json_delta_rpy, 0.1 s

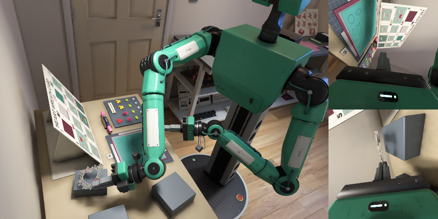R 815 -82 944, 77 -53 -36, -30 21 -93, 1. L 444 -122 971, 61 -76 -21, 23 -8 97, 0. Base. Camera 1045 343 1666, -61 -50 -62, -71 69 14

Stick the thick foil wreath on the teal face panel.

{"right": {"position": {"x": -4.7, "y": -1.9, "z": 12.1}, "rotation": {"roll": 4.7, "pitch": -1.5, "yaw": 0.4}, "grip": 0.00}}
